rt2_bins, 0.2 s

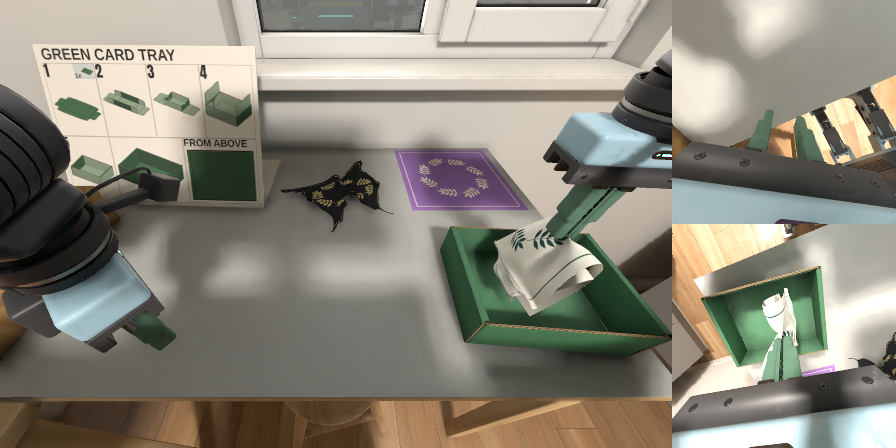R 446 -267 938, 0 0 -100, 8 100 0, 2. L 357 201 873, -1 0 -100, -64 -77 1, 30. Base. Head 0 46. Camera 241 0 1152, 70 0 -72, 0 -100 0

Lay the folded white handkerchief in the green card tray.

0 128 126 112 128 128 128 255 128 128 128 128 128 128 185 128 128 128 128 128
